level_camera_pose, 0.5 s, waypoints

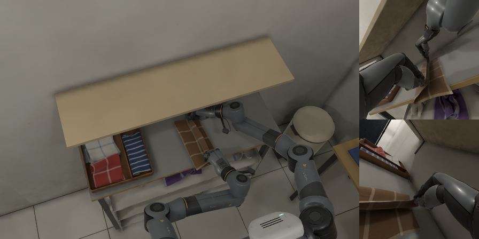R 91 1440 801, -50 86 13, -83 -51 21, 0, tips 15 40 124, 24 49 125, 6 50 126, -13 48 121. L 175 1441 605, -30 86 41, 48 51 -71, 0, tips 16 -39 124, 24 -50 125, 6 -49 125, -13 -47 121. Base. Camera 1501, 2 88 48, 100 -3 0
R523860450450586513417449521000t500500500i500500500m500500500r500500500 L544860401470586541548551429000t500500500i500500500m500500500r500500500 B500500500

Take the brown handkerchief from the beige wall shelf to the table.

R529868453456589509413455519000t504523491i499487495m500491495 L550868404474589537550545426001t504477491i499515493m500506496
